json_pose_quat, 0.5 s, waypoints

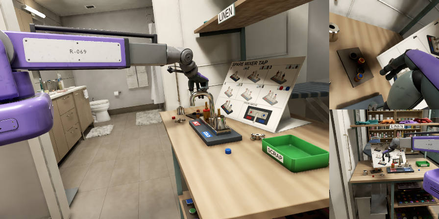R 758 95 127, 1 0 -100, 92 38 1, 54, tips 15 12 122, 24 81 123, 6 80 123, -9 31 79, -18 32 70. Base. Camera 180 -666 304, 45 87 -22, 87 -48 -13
{"arm": {"position": [0.758, 0.095, 0.127], "rotation": [0.002, 0.557, 0.831, 0.002], "gripper": 0.054, "thumb": [0.015, 0.012, 0.122], "index": [0.024, 0.081, 0.123], "middle": [0.006, 0.080, 0.123], "ring": [-0.009, 0.031, 0.079], "little": [-0.018, 0.032, 0.070]}, "base": [0.000, 0.000, 0.000]}

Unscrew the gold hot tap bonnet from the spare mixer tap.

{"arm": {"position": [0.746, 0.019, 0.137], "rotation": [0.003, 0.557, 0.831, -0.001], "gripper": 0.037, "thumb": [0.016, 0.028, 0.120], "index": [0.024, 0.077, 0.123], "middle": [0.006, 0.073, 0.122], "ring": [-0.009, 0.030, 0.074], "little": [-0.017, 0.031, 0.067]}}
